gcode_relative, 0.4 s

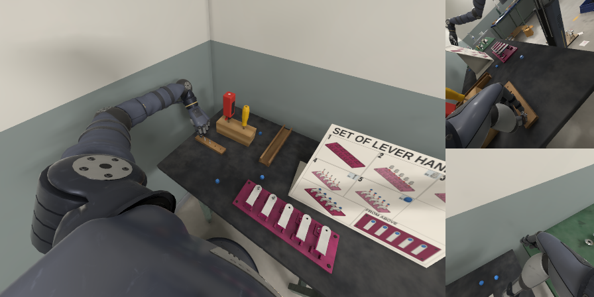R 617 -613 1128, 38 56 -73, 70 -69 -17, 96, tips 15 -12 123, 21 106 124, 4 106 125, -13 107 122, -28 104 102. L 464 429 917, 0 0 -100, 27 96 0, 0, tips 15 -36 125, 16 -56 126, 6 -44 72, -9 -40 64, -21 -39 58. Base. Head 35 52. Camera 112 43 1459, 50 35 -79, 57 -82 0

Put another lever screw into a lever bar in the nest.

T2 G91 G1 X0.6 Y-4.8 Z18.3 A0.0 B0.0 C-1.0 S0.1
